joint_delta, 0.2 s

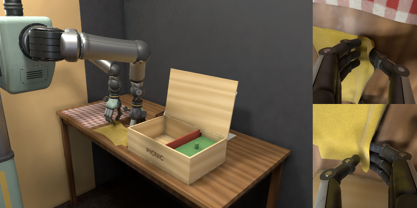R joints 84 15 -121 75 -59 6 138, 543 -114 834, -7 -1 -100, 97 24 -7, 16, tips 0 -17 145, 23 16 147, 0 16 147, -23 16 147. L joints 86 11 -126 72 -56 11 -24, 548 107 833, -8 2 -100, 100 3 -8, 15, tips 0 17 145, 23 -15 146, 0 -16 146, -23 -16 147. Torso joints 833. Base. Camera -276 -1124 1437, 66 68 -32, 72 -69 0

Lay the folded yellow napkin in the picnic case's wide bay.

R501500500498499502499501t500499499i500500500m500500500r500501500 L501499500498499502499502t500500500i500500500m500499500r500500500 B500500500
